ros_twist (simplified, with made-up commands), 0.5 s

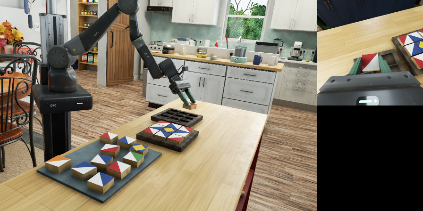R 505 510 101, 70 19 -68, 27 -96 1, 49. Base. Camera 1415 -279 422, -80 53 -28, 53 84 8

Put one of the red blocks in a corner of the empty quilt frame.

twist: {linear: {x: -0.008, y: 0.045, z: -0.029}, angular: {x: 0.00, y: 0.01, z: 0.32}}
gripper: {position: 0.038}
cmd_vel: {linear: {x: 0.000, y: 0.000}, angular: {z: 0.000}}
